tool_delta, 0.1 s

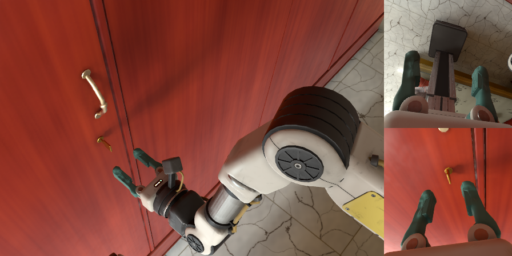R -106 718 367, -74 7 67, 67 0 74, 36. L -70 621 79, 0 100 0, 56 0 83, 72. Camera 1816, 1 85 53, 100 -1 0

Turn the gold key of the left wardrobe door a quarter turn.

R497496510499507501500 L500500500
